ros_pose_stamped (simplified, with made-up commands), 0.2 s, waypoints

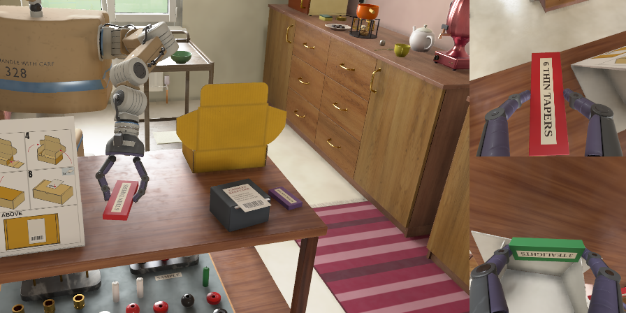R 524 -35 887, 35 18 -92, -45 89 0, 107, tips 0 -64 146, 0 60 147. L 658 325 886, 57 -5 -82, -9 -100 0, 50, tips 0 32 146, 0 -34 146. Base. Camera 1664 459 1497, -89 12 -44, 10 99 6
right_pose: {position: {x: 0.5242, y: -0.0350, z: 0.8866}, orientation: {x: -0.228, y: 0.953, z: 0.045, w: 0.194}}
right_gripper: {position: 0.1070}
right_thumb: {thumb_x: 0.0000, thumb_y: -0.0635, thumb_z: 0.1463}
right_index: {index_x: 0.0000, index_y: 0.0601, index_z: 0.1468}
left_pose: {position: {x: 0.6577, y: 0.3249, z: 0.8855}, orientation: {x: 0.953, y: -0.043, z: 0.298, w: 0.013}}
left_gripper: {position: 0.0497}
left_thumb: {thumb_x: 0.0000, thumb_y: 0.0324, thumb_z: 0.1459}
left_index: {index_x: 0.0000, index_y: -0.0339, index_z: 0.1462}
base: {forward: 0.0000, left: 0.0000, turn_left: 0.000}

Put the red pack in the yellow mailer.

right_pose: {position: {x: 0.5113, y: -0.0531, z: 0.8927}, orientation: {x: -0.227, y: 0.953, z: 0.047, w: 0.195}}
right_gripper: {position: 0.0929}
right_thumb: {thumb_x: 0.0000, thumb_y: -0.0545, thumb_z: 0.1477}
right_index: {index_x: 0.0000, index_y: 0.0454, index_z: 0.1480}
left_pose: {position: {x: 0.6230, y: 0.3176, z: 0.8999}, orientation: {x: 0.953, y: -0.043, z: 0.298, w: 0.013}}
left_gripper: {position: 0.0350}
left_thumb: {thumb_x: 0.0000, thumb_y: 0.0227, thumb_z: 0.1440}
left_index: {index_x: 0.0000, index_y: -0.0194, index_z: 0.1435}
base: {forward: 0.0002, left: -0.0004, turn_left: 0.000}
